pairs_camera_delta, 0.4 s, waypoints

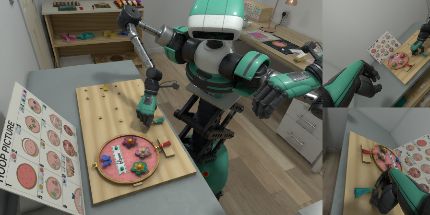R -52 75 973, -6 79 61, -24 58 -78, 0, tips 18 35 106, 19 55 108, 7 44 67, -10 40 60, -21 40 54. L 270 6 584, -31 76 56, 94 17 29, 12, tips 15 -33 125, 21 -60 125, 4 -60 126, -12 -61 122, -28 -63 109. Base. Camera 1504, 6 -79 -61

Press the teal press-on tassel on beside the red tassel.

R: position x=+8 y=+8 z=-68 rotation rx=+0.0 ry=-0.3 rz=+0.7 thumb thumb_x=+1 thumb_y=+8 thumb_z=-3 index index_x=+1 index_y=-8 index_z=-4 middle middle_x=+0 middle_y=+0 middle_z=-4 ring ring_x=+0 ring_y=+0 ring_z=-2 little little_x=+0 little_y=+0 little_z=-3 | L: position x=+0 y=+0 z=+0 grip=+1 thumb thumb_x=+0 thumb_y=+0 thumb_z=+0 index index_x=+0 index_y=+0 index_z=+0 middle middle_x=+0 middle_y=+0 middle_z=+0 ring ring_x=+0 ring_y=+0 ring_z=+0 little little_x=+0 little_y=+0 little_z=+0 | base forward=+0 left=+0 turn_left=+0.0
